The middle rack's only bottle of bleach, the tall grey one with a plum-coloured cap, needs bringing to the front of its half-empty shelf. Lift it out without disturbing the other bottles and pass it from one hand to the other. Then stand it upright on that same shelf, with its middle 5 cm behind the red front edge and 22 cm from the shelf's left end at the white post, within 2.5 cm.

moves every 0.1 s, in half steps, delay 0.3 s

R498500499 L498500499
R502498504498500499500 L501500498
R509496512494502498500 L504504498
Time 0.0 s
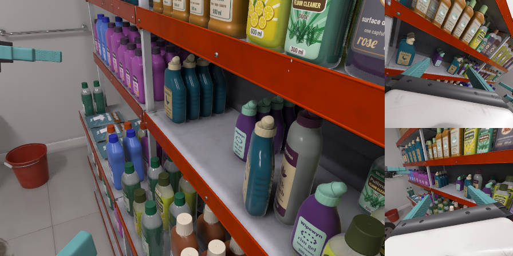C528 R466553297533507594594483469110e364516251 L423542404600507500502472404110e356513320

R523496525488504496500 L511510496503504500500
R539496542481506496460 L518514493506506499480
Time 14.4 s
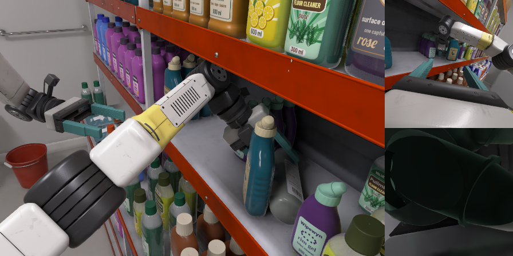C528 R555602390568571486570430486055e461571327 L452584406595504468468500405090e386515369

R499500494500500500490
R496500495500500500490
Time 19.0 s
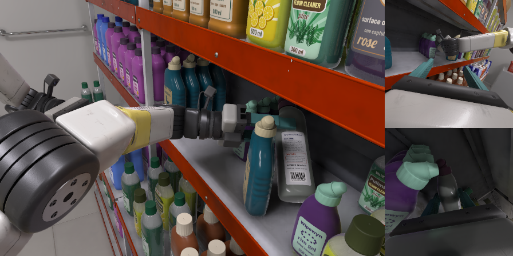C528 R554577392600503500502419442052e457548312 L452584406595504468468500405090e386515369

R494474498529494492500
R491476498527492491500
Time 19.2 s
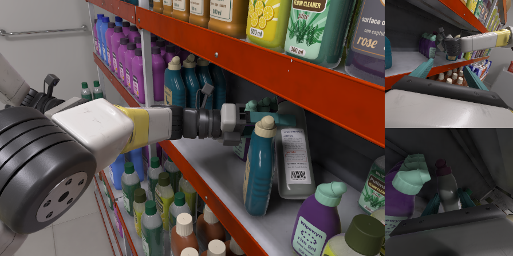C528 R554574392600500503502426433052e457547311 L452584406595504468468500405090e386515369

R488476499527492491500
R484478501529490492500
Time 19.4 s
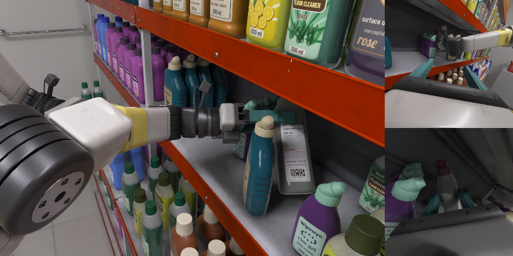C528 R553572392600498504502432427052e457546309 L452584406595504468468500405090e386515369

R482482501529490492500
R479486502527488491500
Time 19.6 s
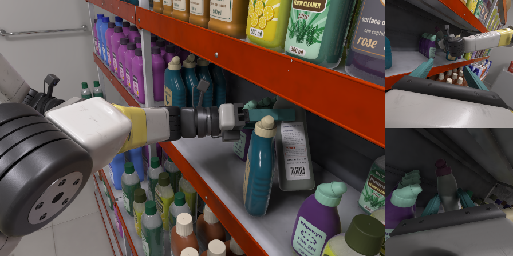C528 R552569392599493508502442418052e457545308 L452584406595504468468500405090e386515369

R474488501526486492500
R467490500526486492500
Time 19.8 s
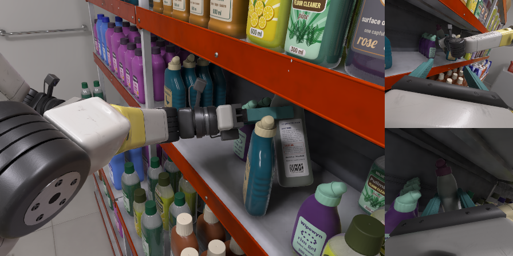C528 R550567393599489511504452412052e457544307 L452584406595504468468500405090e386515369

R459494501523484492500
R454498501519484494500
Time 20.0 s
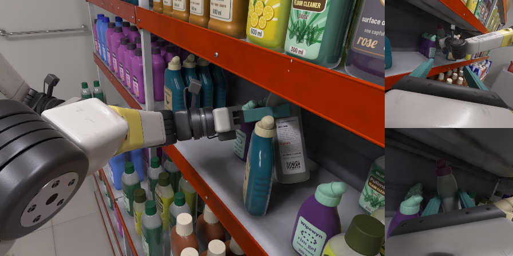C528 R548566393598484515508461408052e457543305 L452584406595504468468500405090e386515369

R454498498518484496500
R454498498516484499500
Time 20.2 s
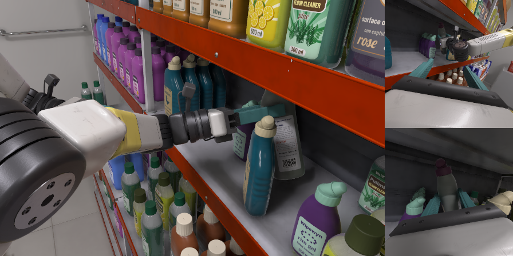C528 R543566394596480519512469406052e457541304 L452584406595504468468500405090e386515369

R454500498512484501500
R454498495510486503500
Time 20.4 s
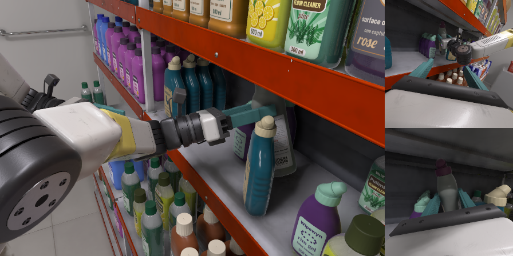C528 R539566394595478523517474405052e457540302 L452584406595504468468500405090e386515369

R455496493509486502500
R452496494508486503500
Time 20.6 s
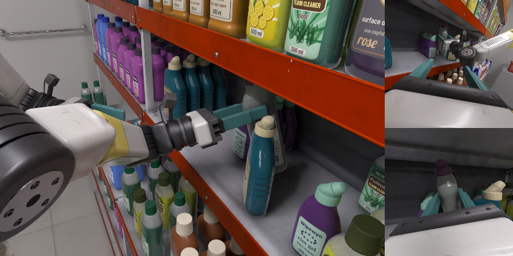C528 R534566394593477527523480405052e456538299 L452584406595504468468500405090e386515369

R452496494505486506500
R449494494504488508500
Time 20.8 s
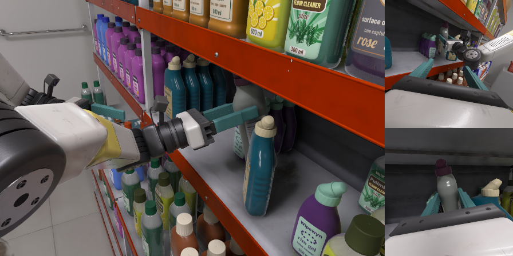C528 R528566394591476533530484406052e455535297 L452584406595504468468500405090e386515369

R448496493504488508500
R448496493504486508500
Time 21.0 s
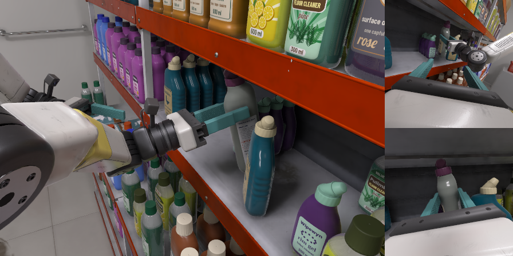C528 R523565393590478537535487407052e453533294 L452584406595504468468500405090e386515369

R448494493503486510500
R448494493500488510500 L501498496
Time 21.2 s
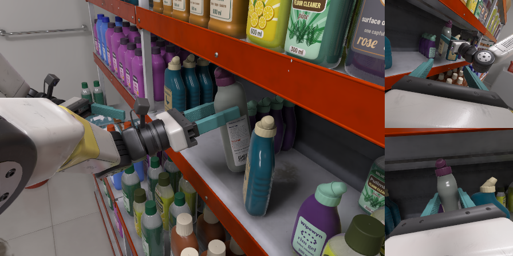C528 R518565393589479540539489408052e451530291 L452584406595504468468500405090e386515369

R446494495497488510500 L503498492
R448494493499488512500 L515498484
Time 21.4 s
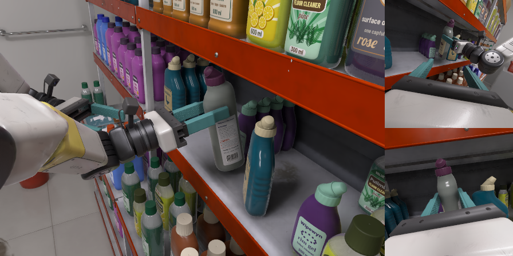C528 R511565392587483546545492411052e449527288 L452584406595504468468500405090e386515369

R446494492499488512500 L528498473
R443494492499488512500 L541498466
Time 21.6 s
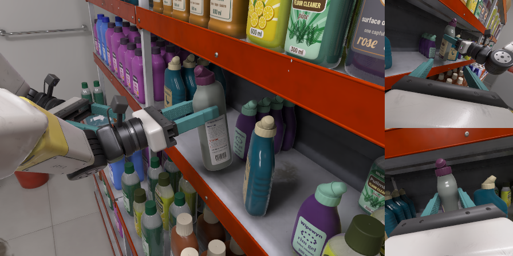C528 R507565392586486549549493413052e446524285 L453584405595504468468500405090e386515369

R443492492499488512500 L551498463
R450492493497488510500 L555498464
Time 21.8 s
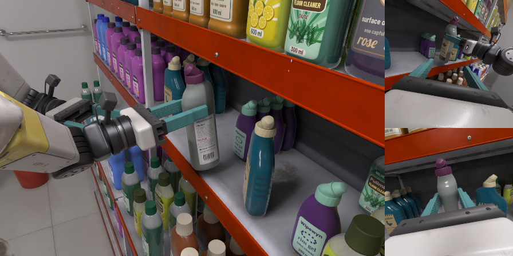C528 R501564392584490553553495415052e442521281 L455584403595504468468500405090e385515367

R460494493498490509500 L554498468
R472496494500494507500 L542498477
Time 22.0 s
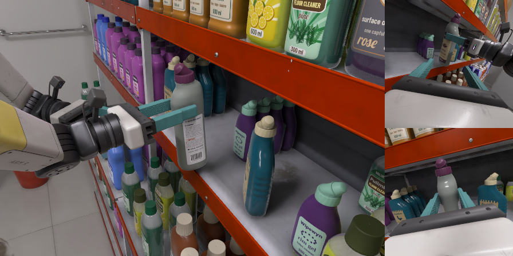C528 R493563391581495558558497419052e438519277 L462584399595503468468500405090e385514365

R481496496499496504500 L529498485
R487496498 L516498492
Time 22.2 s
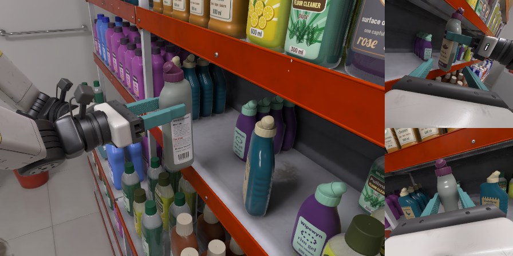C528 R489563391579498561561498421052e435517274 L467584396595503468468500405090e386514364

R494498498500498500500 L505498496
R497498498
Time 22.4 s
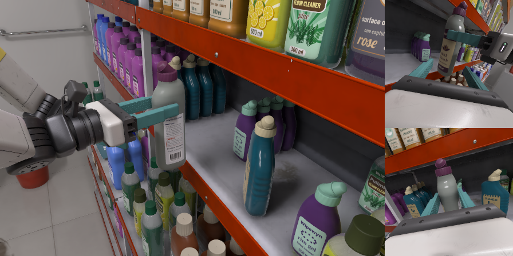C528 R487563390578500562562500422052e433516273 L471584394595504468468500405090e386513364

hold
hold
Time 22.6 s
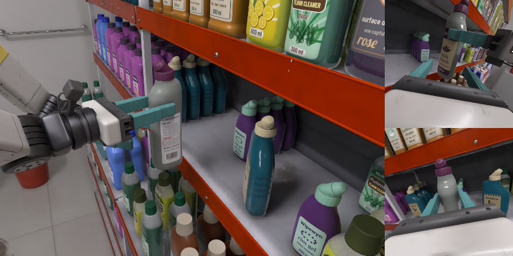C528 R486563390578500563563500422052e433516273 L473584394595504468468500405090e386514364

hold
L508498493
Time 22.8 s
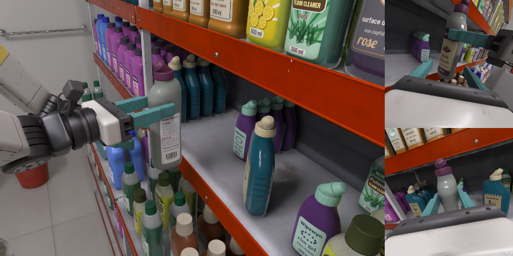C528 R486563390577500563563500423052e433516272 L473584394595504468468500405090e386514364

L521498488
L539498485
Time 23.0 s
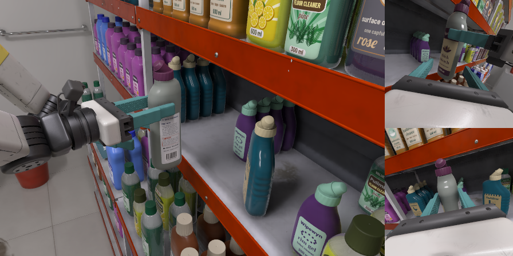C528 R486563390577500563563500423052e433516272 L473584394595504468468500405090e386514364

L554498478
L558498476
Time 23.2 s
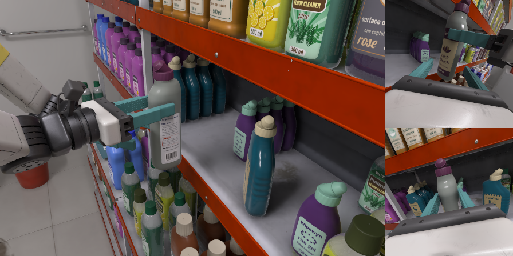C528 R486563390577500563563500423052e433516272 L476584393595504468468500405090e387514364

L554498478
L543498483
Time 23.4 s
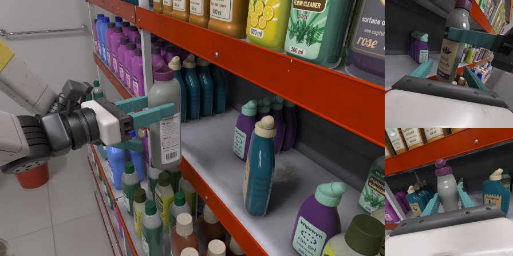C528 R486563390577500563563500423052e433516272 L482584391595504468468500405090e389514364

L531498486500500500460
L516498492500500500460
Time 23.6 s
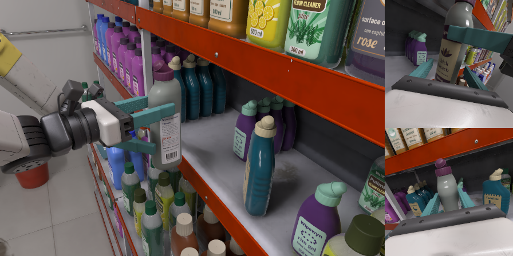C528 R486563390577500563563500423052e433516272 L488584389595504468468500405090e391514364

L505498494501500498460
hold
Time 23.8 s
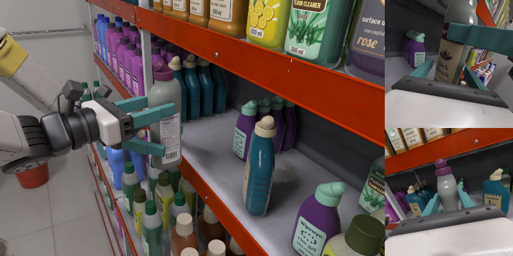C528 R486563390577500563563500423052e433516272 L492584387595504468468500405090e392514364

L498498496500500500460
L498498496500500500490
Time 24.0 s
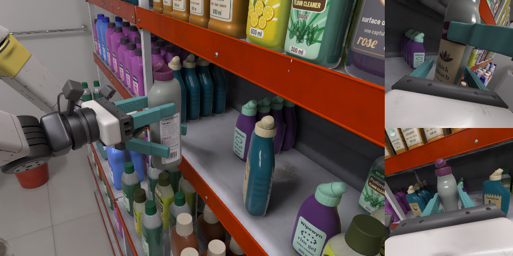C528 R486563390577500563563500423052e433516272 L493584387595503468468500405066e393514364

L498498499500500500490
L498498499500500500490
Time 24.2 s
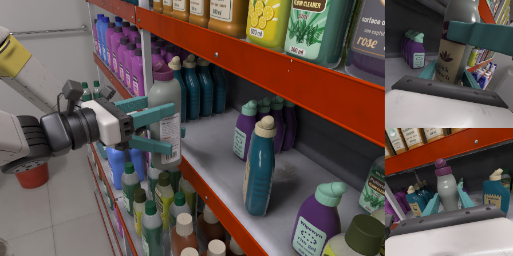C528 R486563390577500563563500423052e433516272 L493584387595503468468500405065e393514364

hold
L498498496
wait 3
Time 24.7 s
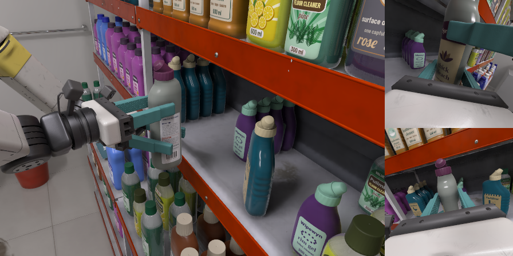C528 R486563390578500563563500422052e433516273 L493584387595503468468500405065e393514364

R498498496502500501536
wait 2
R498498499500498500500
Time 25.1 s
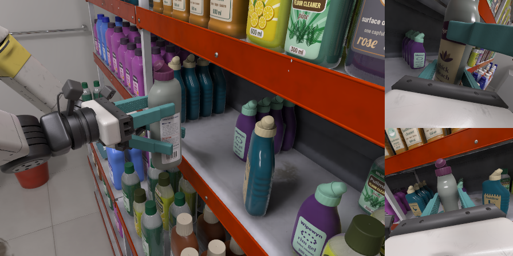C528 R486563390578500563563500422052e433516273 L493584387595504468468500405065e392514364

hold
hold
